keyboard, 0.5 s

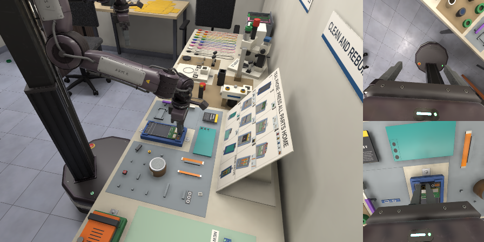R 9 608 619, 0 100 0, -25 -1 -97, 11. L -265 415 1050, 0 100 0, 31 0 -95, 110. Base. Camera 652, 1 68 74, 100 -2 0

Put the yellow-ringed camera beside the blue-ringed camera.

R> f4 w1 x1
